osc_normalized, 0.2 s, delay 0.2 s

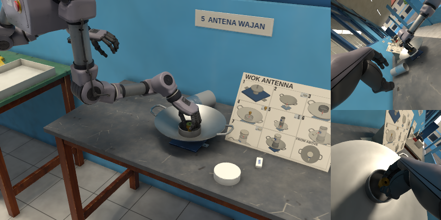R 421 -319 863, 1 0 -100, 60 -80 0, 19, tips 14 30 124, 22 65 125, 5 64 125, -12 59 121, -31 60 109. L 356 172 1069, 39 -38 -84, -27 82 -50, 49, tips 15 -15 124, 23 -79 125, 5 -79 125, -14 -79 122, -35 -80 109. Base. Camera -457 -1244 1642, 55 68 -49, 77 -64 -2

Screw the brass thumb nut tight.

[-0.001, -0.002, 0.026, 0.000, 0.000, 0.000, 0.54, 0.000, 0.000, 0.000, 0.001, 0.006, 0.000, 0.000, 0.007, 0.002, 0.003, 0.013, 0.000, 0.000, 0.013, 0.000, 0.000, 0.000, 0.000, 0.000, 0.000, 0.000, -0.05, 0.000, 0.000, 0.000, 0.000, 0.000, 0.000, 0.000, 0.000, 0.000, 0.000, 0.000, 0.000, 0.000, 0.000, 0.000, 0.000, 0.000, 0.000]
